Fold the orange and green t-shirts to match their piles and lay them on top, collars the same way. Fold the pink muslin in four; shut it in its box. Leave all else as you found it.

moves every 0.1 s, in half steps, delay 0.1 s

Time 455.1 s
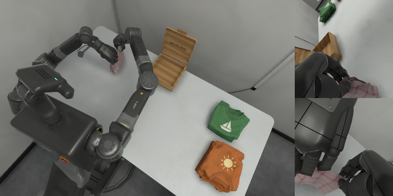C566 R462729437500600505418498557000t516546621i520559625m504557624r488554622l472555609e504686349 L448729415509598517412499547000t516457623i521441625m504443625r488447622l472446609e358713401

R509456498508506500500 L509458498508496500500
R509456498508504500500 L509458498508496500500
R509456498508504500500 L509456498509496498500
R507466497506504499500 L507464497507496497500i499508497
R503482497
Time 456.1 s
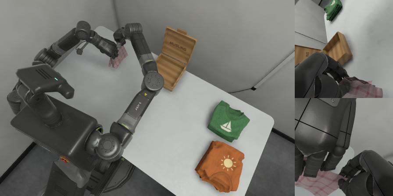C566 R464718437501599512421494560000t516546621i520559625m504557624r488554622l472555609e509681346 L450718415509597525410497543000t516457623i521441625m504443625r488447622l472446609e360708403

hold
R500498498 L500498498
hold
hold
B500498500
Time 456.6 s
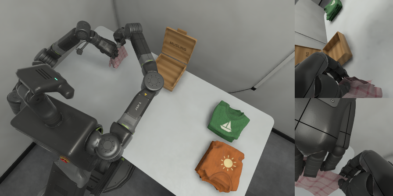C566 R464718437501599512421494560000t516546621i520559625m504557624r488554622l472555609e509681346 L450718415509597525410497543000t516457623i521441625m504443625r488447622l472446609e360708403

B500488500
B501473500
B501458500
B501450500
B501450500
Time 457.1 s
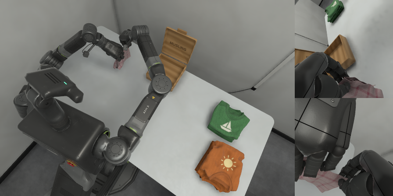C566 R479718430501599512421494560000t516546621i520559625m504557624r488554622l472555609e524681339 L465718408509597525410497543000t516457623i521441625m504443625r488447622l472446609e376708396

B501459499
B501472500
B501489500
hold
hold
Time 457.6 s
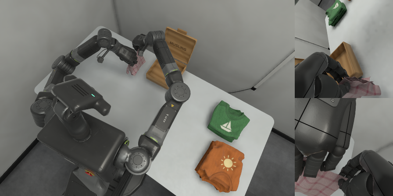C566 R490718425501599512421494561000t516546621i520559625m504557624r488554622l472555609e534681334 L477718403509597525410497543000t516457623i521441625m504443625r488447622l472446609e386708391

hold
hold
hold
hold
hold
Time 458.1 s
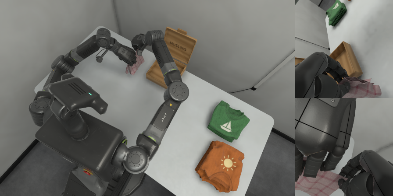C566 R490718425501599512421494561000t516546621i520559625m504557624r488554622l472555609e535681334 L477718403509597525410497544000t516457623i521441625m504443625r488447622l472446609e387708391

hold
hold
hold
hold
hold
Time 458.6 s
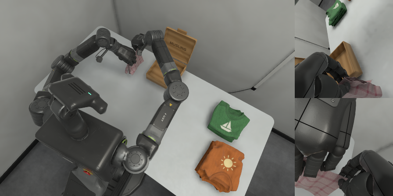C566 R490718425501599512421494561000t516546621i520559625m504557624r488554622l472555609e535681334 L476718403509597525410497543000t516457623i521441625m504443625r488447622l472446609e387708391

hold
hold
hold
hold
hold
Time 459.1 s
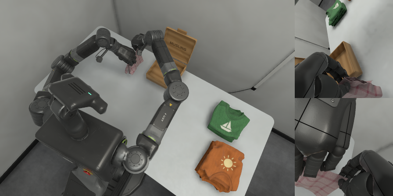C566 R490718425501599512421494561000t516546621i520559625m504557624r488554622l472555609e535681334 L476718403509597525410497543000t516457623i521441625m504443625r488447622l472446609e387708391

hold
hold
hold
hold
hold
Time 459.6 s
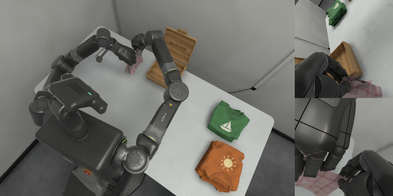C566 R490718425501599512421494561000t516546621i520559625m504557624r488554622l472555609e535681334 L476718403509597525410497543000t516457623i521441625m504443625r488447622l472446609e387708391

hold
hold
hold
R523500509506502501500 L523500509506500501500
R544504522510502502500 L544504522510498502500
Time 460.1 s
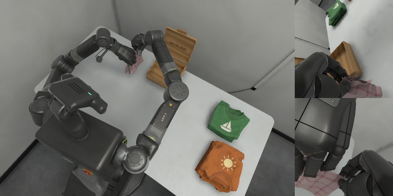C566 R491718426501599513421493561000t516546621i520559625m504557624r488554622l472555609e535682334 L478718404509596526410497543000t516457623i521441625m504443625r488447622l472446609e388708391

R557506529511504505500 L555506529512498503500
R554508531511504505500 L555506529512498501500t501488495i500510497m500504498
R551504530512504503500 L551504528512500501500t502485493i500512496m500505498
R551504530512504501500 L551504528512500501500t502482491i499513495m501506497
R551506528514504503500 L551504530512498501500t502479490i499515494m501507497
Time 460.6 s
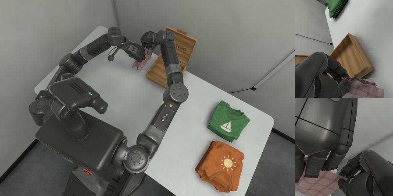C566 R505720435499597523423484562000t516546621i520559625m504557624r488554622l472555609e534685335 L492720412507593535410491542000t516457622i521442625m504444625r488447622l472446609e401705392

R548506525512502503500 L549506528512498501500t503476488i499516493m501508496
R531504515508502502500 L533502516t503475487i499517493
R509498504 L512498503504500501500
Lt502478489i498516494m500507497r500501500
Lt501485494i499511496m500505498
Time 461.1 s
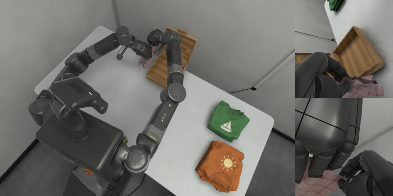C566 R512721439497596528424480562000t516546621i521559625m504557624r488554622l472555609e532686336 L499721417505591540409488540000t516456622i521442625m504444625r488447622l472446609e407703391

Lt500491497i499509497m500504499
hold
Ll500501500
Lt501490496
hold
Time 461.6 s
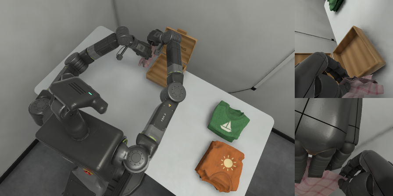C566 R512721439497596528425480562000t516546621i521559625m504557624r488554622l472555609e532686336 L498721417506591540409488540000t516457623i521442625m504444626r487448622l472447609e407703391

hold
hold
hold
hold
hold
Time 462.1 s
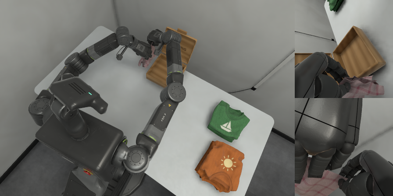C566 R512721439497596528425480562000t516546621i521559625m504557624r488554622l472555609e532686336 L498721417506591540409488540000t516457623i521442625m504444626r487448622l472447609e407703391

hold
hold
hold
hold
hold
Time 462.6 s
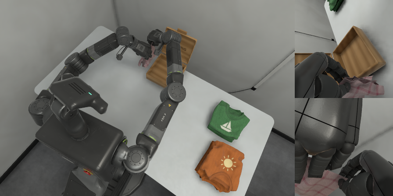C566 R512721439497596528425480562000t516546621i521559625m504557624r488554622l472555609e532686336 L498721417506591540409488540000t516457623i521442625m504444626r487448622l472447609e407703391

hold
hold
hold
hold
hold
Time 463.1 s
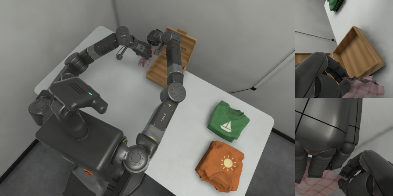C566 R512721439497596528425480562000t516546621i521559625m504557624r488554622l472555609e532686336 L498721417506591540409488540000t516457623i521442625m504444626r487448622l472447609e407703391

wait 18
R514502491 L512502491
R526508483 L524508485
R535510479502500502500 L533510481502500500500
R534510479 L533510481
R533510481 L533508481
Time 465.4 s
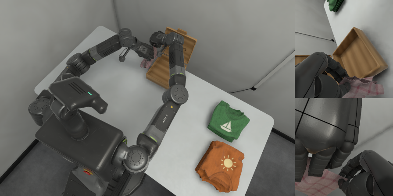C566 R518723436497596529425479562000t516546621i521559625m504557624r488554622l472555609e537689332 L504723414505591541409487540000t516457623i521442625m504444626r487448622l472447609e412704390

R529510480e519504488 L531510480502500502500
R529512480 L529512482
R529514480502500502500 L527514481
R527518481 L527516481
R527518481 L527516481
